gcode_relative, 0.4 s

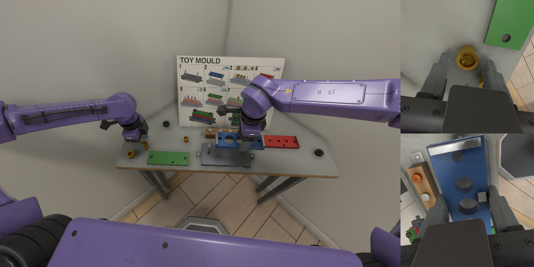R 430 -110 947, 0 -1 -100, -100 -4 0, 58. L 430 281 865, 0 0 -100, -100 -7 0, 50. Base. Camera 121 8 1423, 56 6 -83, 11 -99 0

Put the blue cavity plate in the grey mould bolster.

T1 G91 G1 X-0.9 Y17.0 Z-9.4 A0.1 B-0.1 C0.2 S47.6
